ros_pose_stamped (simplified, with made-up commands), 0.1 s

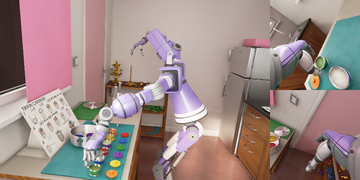R 464 -370 480, 0 0 -100, 100 0 0, 96, tips 15 -12 123, 21 106 124, 4 106 125, -13 107 122. L 270 816 65, -23 7 -97, -30 -95 0, 42, tips 15 -8 125, 15 -85 126, 6 -43 74, -10 -41 66. Base. Camera -129 1540 623, 29 -93 -24, -95 -31 6
right_pose: {position: {x: 0.4635, y: -0.3702, z: 0.4801}, orientation: {x: 0.707, y: 0.707, z: 0.001, w: 0.001}}
right_gripper: {position: 0.0960}
right_thumb: {thumb_x: 0.0149, thumb_y: -0.0120, thumb_z: 0.1231}
right_index: {index_x: 0.0211, index_y: 0.1056, index_z: 0.1242}
right_middle: {middle_x: 0.0039, middle_y: 0.1063, middle_z: 0.1253}
right_ring: {ring_x: -0.0125, ring_y: 0.1067, ring_z: 0.1216}
left_pose: {position: {x: 0.2704, y: 0.8156, z: 0.0645}, orientation: {x: -0.981, y: 0.153, z: 0.118, w: 0.019}}
left_gripper: {position: 0.0416}
left_thumb: {thumb_x: 0.0149, thumb_y: -0.0077, thumb_z: 0.1247}
left_index: {index_x: 0.0151, index_y: -0.0852, index_z: 0.1255}
left_middle: {middle_x: 0.0061, middle_y: -0.0433, middle_z: 0.0742}
left_ring: {ring_x: -0.0102, ring_y: -0.0405, ring_z: 0.0657}
base: {forward: 0.0000, left: 0.0000, turn_left: 0.000}

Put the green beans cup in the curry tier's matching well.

right_pose: {position: {x: 0.4637, y: -0.3700, z: 0.4800}, orientation: {x: 0.707, y: 0.707, z: 0.001, w: 0.001}}
left_pose: {position: {x: 0.2690, y: 0.8158, z: 0.0475}, orientation: {x: -0.981, y: 0.152, z: 0.118, w: 0.019}}
left_gripper: {position: 0.0418}
left_thumb: {thumb_x: 0.0154, thumb_y: -0.0082, thumb_z: 0.1246}
left_index: {index_x: 0.0151, index_y: -0.0854, index_z: 0.1255}
left_middle: {middle_x: 0.0061, middle_y: -0.0433, middle_z: 0.0741}
left_ring: {ring_x: -0.0102, ring_y: -0.0405, ring_z: 0.0656}
